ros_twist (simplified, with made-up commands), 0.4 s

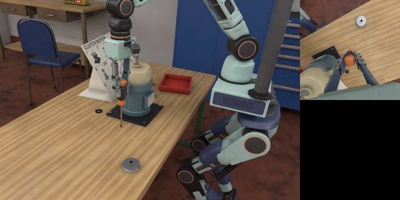R 378 414 211, 0 0 -100, 19 98 0, 31. Base. Camera -41 1136 606, 35 -82 -46, -91 -41 4

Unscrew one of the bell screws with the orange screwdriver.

twist: {linear: {x: 0.006, y: -0.022, z: 0.080}, angular: {x: 0.00, y: 0.00, z: -0.84}}
gripper: {position: 0.000}
cmd_vel: {linear: {x: 0.000, y: 0.000}, angular: {z: 0.000}}
